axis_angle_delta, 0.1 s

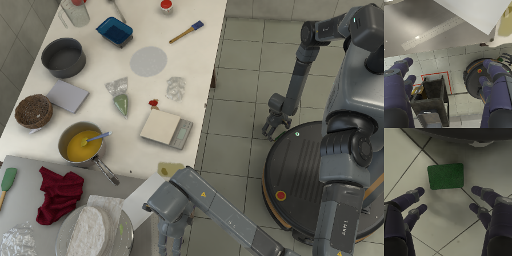R 293 -269 46, -10 7 -99, 56 83 0, 103, tips 22 -61 176, 22 61 176, -22 61 176, -22 -61 176. L 462 544 804, 0 0 -100, 0 -100 0, 151, tips 22 88 176, 22 -88 176, -22 -88 176, -22 88 176. Camera 230 742 1952, 24 -41 -88, -93 -34 -10

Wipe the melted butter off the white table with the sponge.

right position: -1.2 0.8 -0.5; rotation: 0.44 0.50 0.74 2.7; gripper: 10.4; thumb: 0.0 0.0 0.0; index: 0.0 0.0 0.0; middle: 0.0 0.0 0.0; ring: 0.0 0.0 0.0
left position: 0.0 0.0 0.0
